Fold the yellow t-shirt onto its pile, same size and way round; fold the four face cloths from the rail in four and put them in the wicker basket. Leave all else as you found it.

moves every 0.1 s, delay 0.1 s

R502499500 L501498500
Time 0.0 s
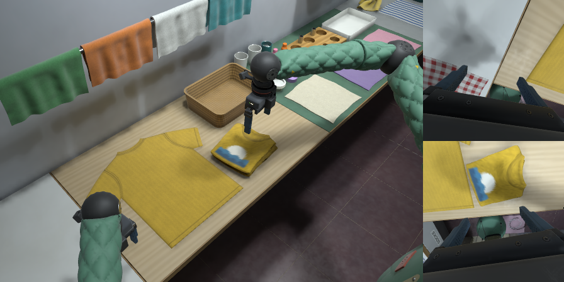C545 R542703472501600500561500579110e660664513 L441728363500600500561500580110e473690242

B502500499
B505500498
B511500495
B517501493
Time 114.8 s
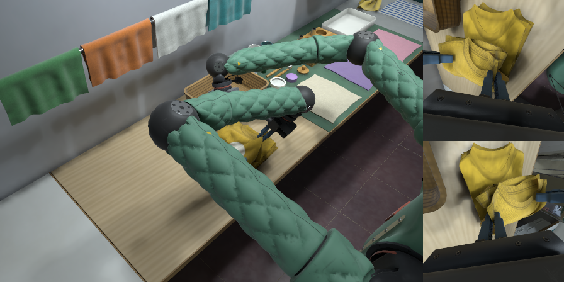C545 R521727495522588458579458456007e634661522 L548727477453588508568542440006e484637394

R508514509505500496500 L508512510506500496500
R507514508505499496500 L507513508506500496500
R507514508506499496500 L507515508506500496500
R506514508506500496500 L506515507506500496500e500516503
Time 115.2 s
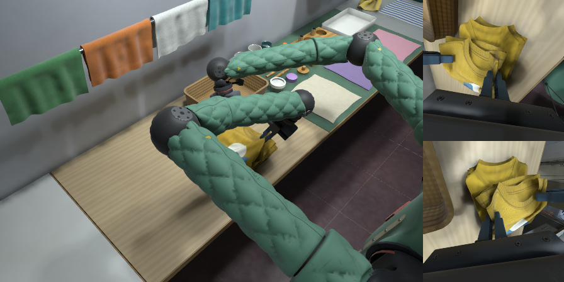C545 R524733500527589464577458453007e634661522 L551733482458589514570542443006e484643396

R506515507506500496500 L507515507505500496500e500517503
R505515506506500496500 L506514506505500496500
R505513505505500497500 L505513505505500496500
R503510503504500498500 L503510503504500497500
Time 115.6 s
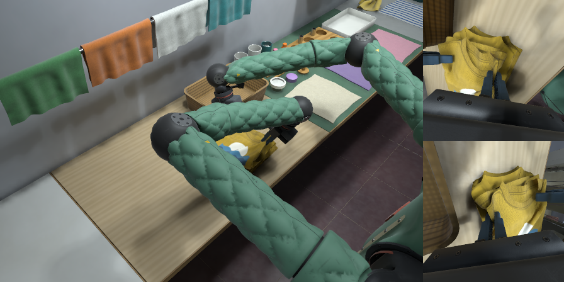C545 R527740503532590471575457449007e633662522 L553740485462590521573543446006e483649397

R502506502503500498500 L502506501503500498500
R502503501 L501503501
hold
R501502500
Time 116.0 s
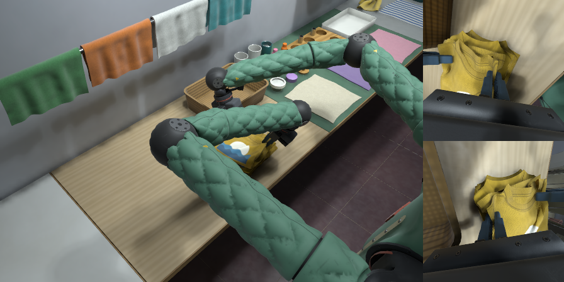C545 R527743504535590475574457448007e632663521 L554743487465590525574543448007e483652396

L500501499
hold
hold
R500501500502500502506 L501500498499500497506
R498500501504500505513 L502500497497501495513
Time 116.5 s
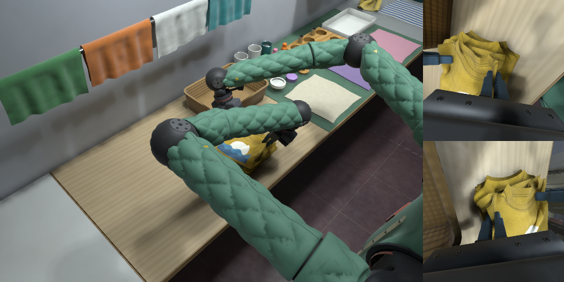C545 R527743505535590475574457448007e631663521 L555743487465590525574543448007e483652396

R497500502506500508500 L503500496494501492500
R497500501507500510508 L503499496493500489509
R497499501508500510500e509498502 L504498496493500489500
R496499501507500509508 L504498495494500491507
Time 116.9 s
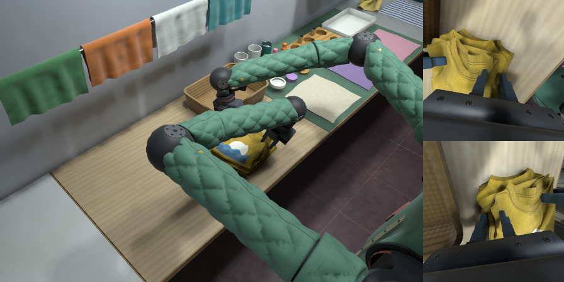C545 R526744506524595482578470444028e635662522 L556743486476596517578529445029e480655394

R496498501505500507500 L505498495495500493500
R497499501504500506506 L504500495496500495506
R496495502503500505500 L504496496497500496500
R495493502502500503500 L504493496498500497500
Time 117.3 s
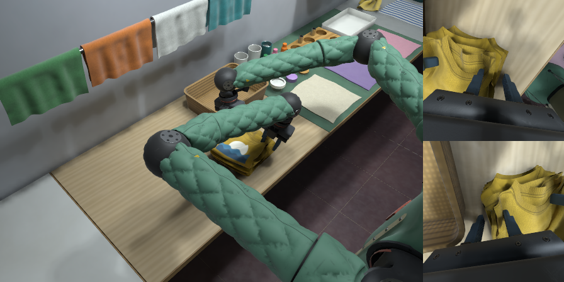C545 R525743507515598489580482443042e639660523 L557743485485598511580518443042e479658393

R496489501 L504489496
R497484500501500501500 L503484497
R498478500 L503478497
R498473501 L503473496
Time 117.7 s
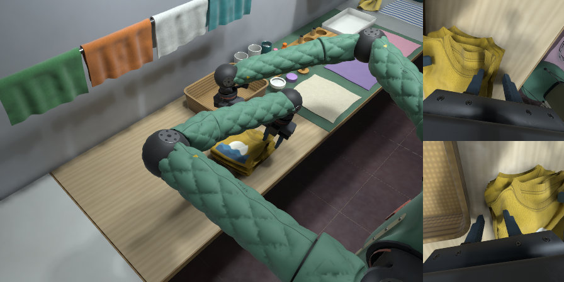C545 R523739508513599491580484443042e640659523 L559738484487599509580516443042e478657392

R497468501e493489497 L504469495e500487499
R496465502e492488497 L504466495e501485499
R495466502e491489497 L504466496e502486500
R496473501 L504472497e501491500
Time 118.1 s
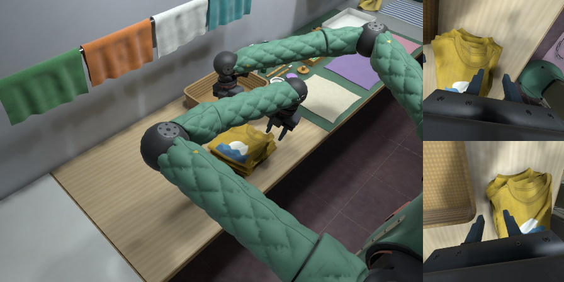C545 R522726509513599491580484443042e640653523 L560726482487599510580516443042e478650391

R498485500 L503485497e501498501
R499494500 Le502501502
hold
L500498499
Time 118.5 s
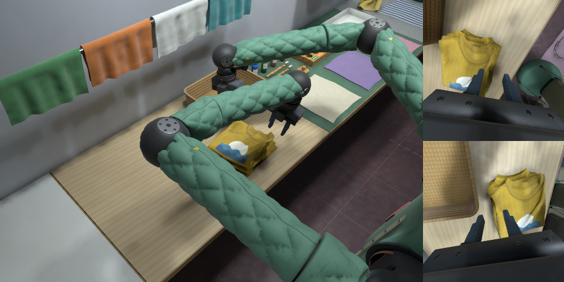C545 R521721510513599491580484443042e639650522 L561721482487599509580516443042e478646391

hold
hold
hold
R500498498 L500498498
hold
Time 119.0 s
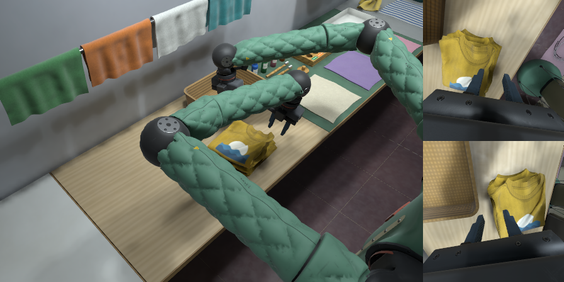C545 R521721510513599491580484443042e639650522 L561720482487599509580516443042e478646391

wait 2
R500497498 L497497495
R500496498501500501500 L493496490
R499495497502500502500 L485493483501501501500
R498493497502500503500 L477491476
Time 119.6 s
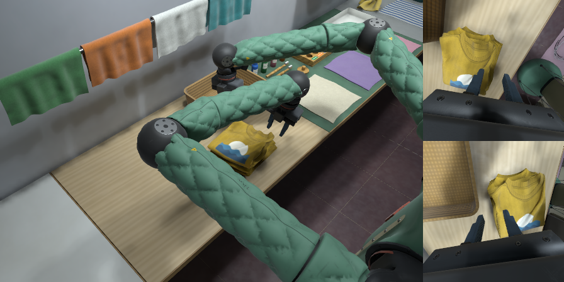C545 R521720509512599491580485442042e639650522 L559720479487599510580516443042e477645389

R497490496503501503500 L471489470502501502500
R497489495504501504500 L467488468502501502500e476495464
R496488494504501505500 L465487468502502503500e476493461
R496487495503501505497 L465486469501502503497e477494460
